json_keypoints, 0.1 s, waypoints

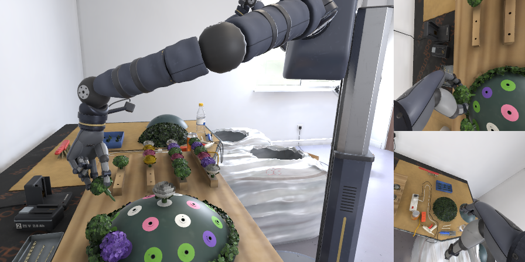R 456 -393 604, 0 0 -100, 100 0 0, 96, tips 15 -12 123, 21 106 124, 4 106 125, -13 107 122, -28 104 102. L 503 550 191, -48 27 -83, -82 19 54, 38, tips 15 -20 124, 24 -74 126, 7 -73 125, -10 -43 56, -22 -42 51. Base. Camera 71 1004 471, 36 -90 -24, -93 -37 1
{"right": {"points": [455.5, -393.2, 723.7, 397.5, -393.2, 603.7, 513.5, -393.1, 603.7], "thumb": [14.9, -12.0, 123.1], "index": [21.1, 105.6, 124.2], "middle": [3.9, 106.3, 125.3], "ring": [-12.6, 106.7, 121.6], "little": [-28.1, 104.4, 102.2]}, "left": {"points": [560.7, 517.1, 290.8, 479.1, 555.5, 206.4, 527.0, 544.5, 175.1], "thumb": [15.3, -20.2, 124.3], "index": [23.7, -73.6, 125.6], "middle": [6.6, -73.3, 124.8], "ring": [-10.0, -43.3, 55.8], "little": [-22.0, -42.0, 50.9]}, "base": [0.0, 0.0, 0.000]}

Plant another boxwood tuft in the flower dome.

{"right": {"points": [455.3, -393.9, 722.8, 397.3, -394.0, 602.8, 513.3, -393.8, 602.8]}, "left": {"points": [556.0, 549.4, 285.3, 477.3, 586.5, 199.8, 512.1, 577.0, 174.9], "thumb": [15.9, -29.0, 122.6], "index": [23.3, -68.4, 124.9], "middle": [6.3, -70.0, 123.8], "ring": [-10.1, -43.6, 55.5], "little": [-21.7, -42.0, 51.0]}}
